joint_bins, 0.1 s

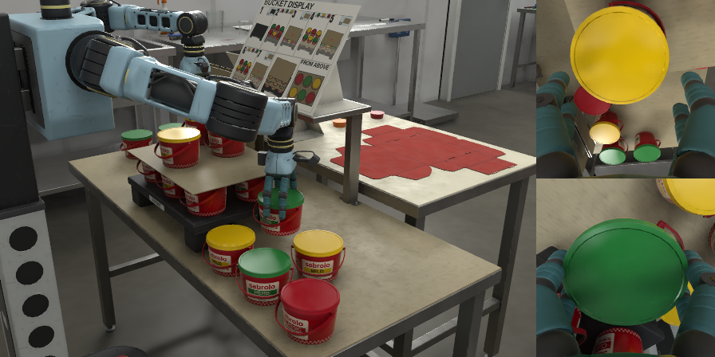R joints 66 66 -85 108 -105 77 3, 432 -291 126, 0 1 -100, -76 -65 0, 106, tips 20 -61 132, 19 61 132, -19 60 132, -19 -61 132. L joints 99 45 -97 105 95 -87 51, 463 157 278, 0 0 -100, -99 16 0, 110, tips 19 63 133, 19 -63 132, -19 -63 133, -19 62 133. Torso joints 712. Base. Camera -302 -1279 675, 54 76 -37, 81 -58 -1

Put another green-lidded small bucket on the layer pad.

135 130 134 132 135 139 131 208 128 128 128 128 128 128 128 128 128 128 128 128 126 142 127 132 125 128 110 255 128 128 128 128 128 128 128 128 128 128 128 128 128 128 128 128
